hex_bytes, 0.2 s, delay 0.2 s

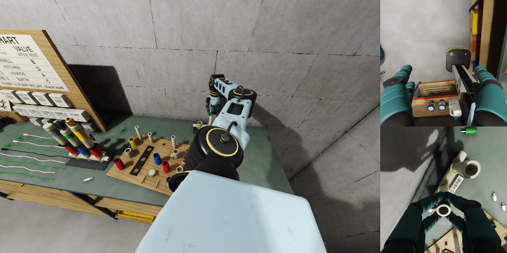R 147 511 686, -1 100 -1, 41 0 -91, 0, tips 19 -5 131, 19 6 131, -19 5 130, -19 -6 130. L -301 267 -270, 0 100 0, 27 0 96, 112, tips 19 66 131, 19 -66 131, -19 -66 131, -19 66 131. Base. Head -74 43. Camera 663, 0 68 73, 100 0 0

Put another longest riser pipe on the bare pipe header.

800800800800800800FFF800800800800800800800800800800800800800800800800800800000800800800800800800800800800800800800800800800800800
